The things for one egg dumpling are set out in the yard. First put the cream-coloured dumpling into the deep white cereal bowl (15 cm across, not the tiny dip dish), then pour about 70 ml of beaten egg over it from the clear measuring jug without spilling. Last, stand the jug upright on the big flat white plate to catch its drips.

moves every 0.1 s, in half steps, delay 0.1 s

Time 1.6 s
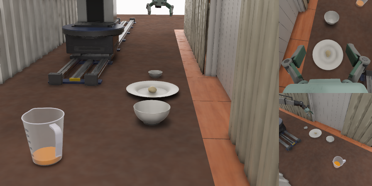C519 R527541663502562422401492492096e509499725

hold
R500502500
R500510500e500510500
R500522500e500522500
R500536500e500536500
R500548500e498548499
R500558500e499556497
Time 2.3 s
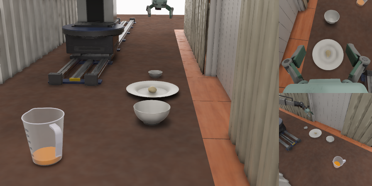C519 R527546663502562422401492492096e509505725

R500560500e500560500
R500558500e500558500
R500558500e501556498
R500556500e498556499
R500554500e500554500
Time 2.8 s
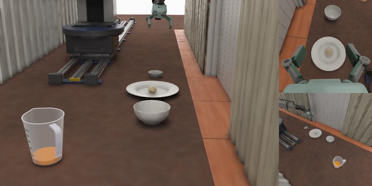C519 R527559663502562422401493492096e510518725

R500552500e500552500
R500552500e500552500
R500552500e500552500
R500552500e500552500
R500552500e500552500
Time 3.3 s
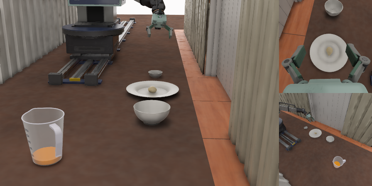C519 R527571663502562422401492492096e510530725

R500550500e500550500
R500550500e500550500
R500550500e500550500
R500550500e500550500
R500550500e500550500
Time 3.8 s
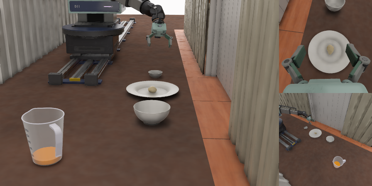C519 R527583663502562422401492492096e510542725

R500548500e500548500
R500542500e500544500
R500532500e500534500
R500520500
hold
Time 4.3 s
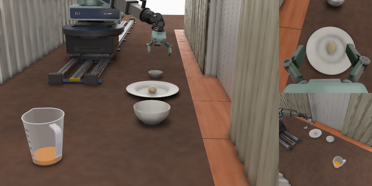C519 R527592663502562422401492491096e509550725

hold
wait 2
R500502500
hold
R497510498503500499497
R493524491505500499500
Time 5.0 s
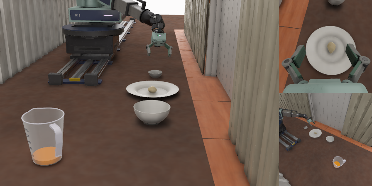C519 R527593662502563422401493492095e509551725

R486544485511502497493
R481560477516502496500
R477572475519504495495
R478576473519504495500
R478572473519502495497
